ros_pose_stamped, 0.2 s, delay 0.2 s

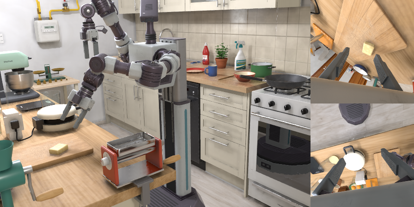R 446 25 371, 0 0 -100, 0 100 0, 104. L 681 241 127, 58 -7 -81, -37 87 -34, 70. Camera 1142 1564 582, -55 -79 -27, -81 58 -4
right_pose: {position: {x: 0.4461, y: 0.0250, z: 0.3705}, orientation: {x: 0.000, y: -1.000, z: 0.000, w: 0.000}}
right_gripper: {position: 0.1040}
left_pose: {position: {x: 0.6815, y: 0.2415, z: 0.1266}, orientation: {x: -0.233, y: 0.923, z: -0.111, w: 0.285}}
left_gripper: {position: 0.0697}

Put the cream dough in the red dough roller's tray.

right_pose: {position: {x: 0.4456, y: 0.0257, z: 0.3706}, orientation: {x: 0.000, y: -1.000, z: 0.000, w: 0.000}}
left_pose: {position: {x: 0.7153, y: 0.2522, z: 0.1027}, orientation: {x: -0.253, y: 0.917, z: 0.037, w: 0.307}}
